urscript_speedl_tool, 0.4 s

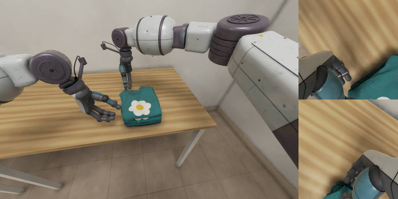R -140 350 515, 6 77 -63, -4 64 77, 25, tips 21 36 153, 30 81 154, 5 81 154. L -161 346 306, 80 59 7, 59 -81 5, 44, tips 21 -26 153, 30 -90 154, 6 -90 154. Base. Head -10 42. Camera 1249, 0 67 74, 100 0 0

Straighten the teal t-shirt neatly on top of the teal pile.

speedl(in_tool([0.002, 0.006, -0.016, 0.00, 0.00, 0.00]), a=5) # right
rq_move(203) # right
set_thumb([0.000, 0.000, 0.000]) # right
set_index([0.000, 0.000, 0.000]) # right
set_middle([0.000, 0.000, 0.000]) # right
speedl(in_tool([0.000, 0.000, 0.000, 0.00, 0.00, 0.00]), a=5) # left
rq_move(161) # left
set_thumb([0.000, 0.000, 0.000]) # left
set_index([0.000, 0.000, 0.000]) # left
set_middle([0.000, 0.000, 0.000]) # left
set_base([0.000, 0.000, 0.000])
set_head([0.00, 0.00])
